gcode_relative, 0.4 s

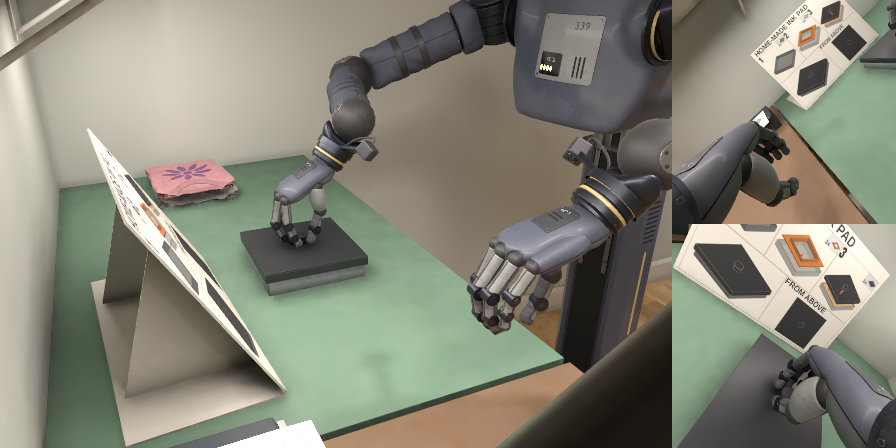R 607 -112 58, 2 1 -100, 99 -17 1, 11, tips 15 31 124, 21 54 124, 4 60 125, -13 54 122, -28 55 109. L 576 328 131, 16 -6 -99, -93 34 -17, 35, tips 15 -22 124, 21 -72 126, 4 -72 125, -13 -73 122, -28 -74 109. Camera 1016 710 483, -46 -79 -40, -86 51 -2

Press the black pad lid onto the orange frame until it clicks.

T1 G91 G1 X-0.5 Y-0.7 Z-8.8 A0.0 B0.0 C0.0 S0.0
T2 G91 G1 X0.0 Y0.0 Z0.0 A0.0 B0.0 C0.0 S35.0
